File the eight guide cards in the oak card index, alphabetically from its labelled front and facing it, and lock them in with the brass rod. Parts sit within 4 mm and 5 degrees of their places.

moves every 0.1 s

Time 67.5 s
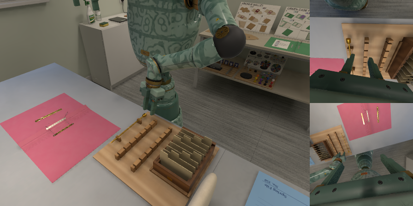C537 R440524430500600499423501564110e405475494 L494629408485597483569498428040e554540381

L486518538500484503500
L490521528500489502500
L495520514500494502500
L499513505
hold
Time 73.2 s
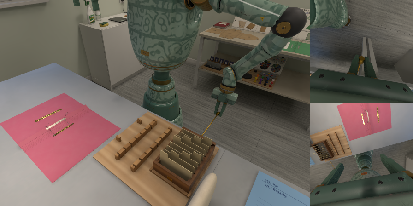C537 R440524430500600499423501564110e405475494 L582647423485596478581499441017e609531405

L497499498
L496500497
L496500496
L495499493
L493499491
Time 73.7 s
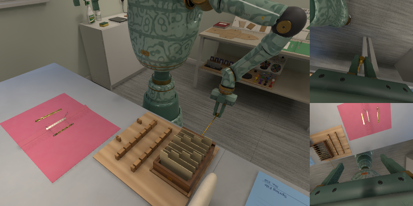C537 R440524431500600499423501564110e405475494 L580647420485596478581499441017e609530405

L491499489
L490499488
L490499487
L491499487
L494499492
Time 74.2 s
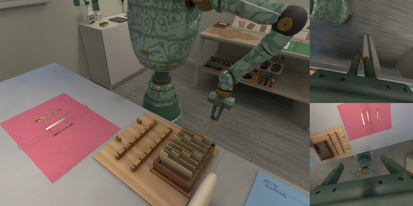C537 R440524430500600499423501564110e405475494 L575647414485596478581499441017e608530404

hold
hold
hold
L494500493
L488500484
L483500477
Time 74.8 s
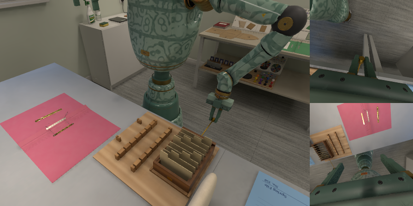C537 R440524431500600499423501564110e405475494 L573647411485596478581499441017e608530404

L480500473
L478499471
L477499471
L477499471
L478499471
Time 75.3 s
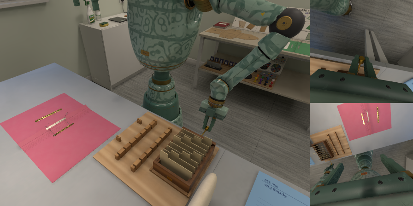C537 R440524431500600499423501564110e405475494 L561647396485596478581499441017e605531401

L479499473
L480499475
L483499478
L486499482
L490499486
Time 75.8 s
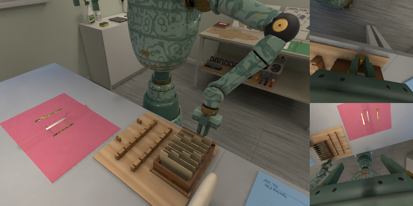C537 R440524430500600499423501564110e405475494 L552647383485596478581500441017e600534397

L492499490
L494499492
L496499494
L498499497
hold
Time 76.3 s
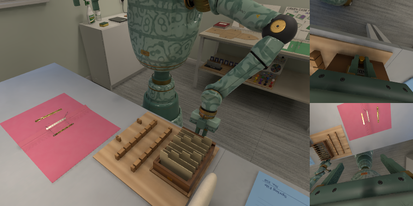C537 R440524431500600499423501564110e405475494 L549647380485597479581500441017e598534396

hold
L499499499499500500510
L499499499499500501513
hold
L500499500
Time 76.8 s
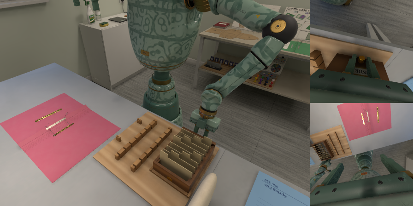C537 R440524431500600499423501564110e405475494 L549647380484596478581500441030e599534396

L504494505500500500500
L509488512
L515477520
L518466524
L518458523
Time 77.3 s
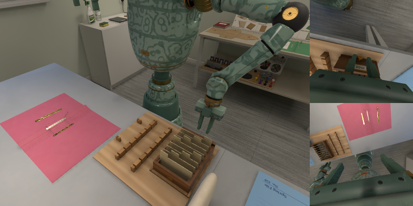C537 R440524430501600499423501564110e405475494 L554638387485596478581499441030e606527401

L514457520
L510465514
L506476509
L504488505
hold
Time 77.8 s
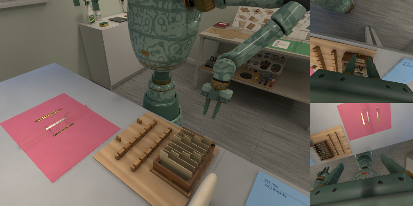C537 R440524431500600499423501564110e405475494 L560622393485596478581499441030e615514411

hold
hold
hold
hold
hold
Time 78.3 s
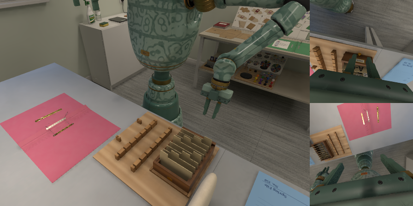C537 R440524431500600499423501564110e405475494 L560622393485596478581500441030e615514411

L500499500
hold
hold
hold
hold
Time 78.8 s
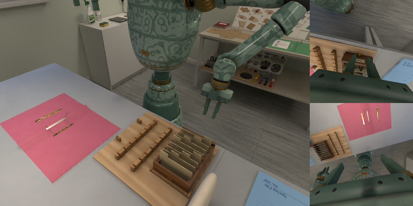C537 R440524430500600499423501564110e405475494 L560622393485596478581500441030e615514411

done
